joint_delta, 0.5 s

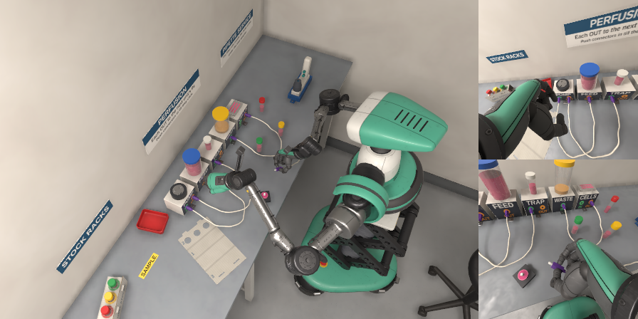R joints 79 15 -78 121 40 -104 137, 405 99 108, 8 49 -87, 82 -52 -23, 2, tips 18 34 106, 18 58 108, 6 45 63, -10 42 56, -22 42 51. L joints 85 77 -54 107 74 -76 61, 553 342 261, 15 -33 -93, -91 -42 0, 16, tips 17 -25 107, 17 -69 108, 6 -44 74, -10 -40 66, -21 -39 60. Torso joints 216. Base. Camera 87 978 1594, 28 -48 -83, -88 -47 -3

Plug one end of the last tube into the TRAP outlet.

R557492551410629439625498t501509495i501492496m500499501r500500500l500500500 L500500500500500500500501t500500500i500500500m500500500r500500500l501500499 B500500500
